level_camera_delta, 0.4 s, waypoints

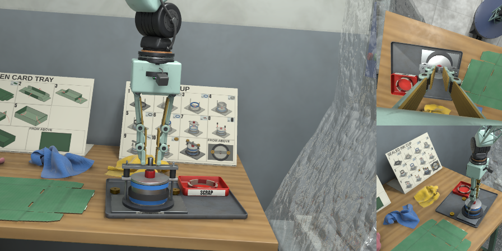R -75 307 1204, 0 100 1, -99 0 -16, 25. Camera 451, 1 18 98, 100 -7 0

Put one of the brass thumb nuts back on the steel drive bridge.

R495478503500487500514
